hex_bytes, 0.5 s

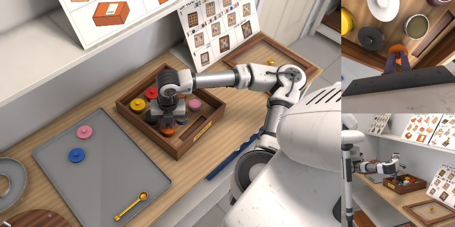R -5 904 587, -1 100 -1, 100 1 4, 15. Base. Camera 967, 1 82 58, 100 -1 0

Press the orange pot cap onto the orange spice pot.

8017FE784800800800FF6800800800
